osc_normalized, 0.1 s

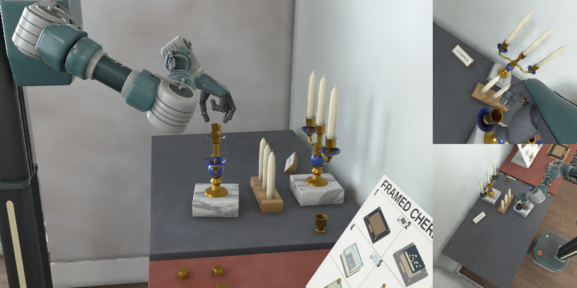R 479 56 244, 0 -1 -100, 99 -12 1, 38, tips 15 20 124, 24 73 126, 7 73 126, -10 40 65, -21 39 59. Base. Camera 341 -1331 671, 9 93 -34, 99 -10 -1

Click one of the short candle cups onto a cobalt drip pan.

[-0.005, 0.000, 0.005, 0.001, 0.002, -0.014, 0.60, 0.000, 0.031, 0.000, 0.000, -0.031, 0.000, 0.000, -0.038, 0.000, 0.000, 0.000, 0.000, 0.000, 0.000, 0.000, 0.000, 0.000, 0.000]
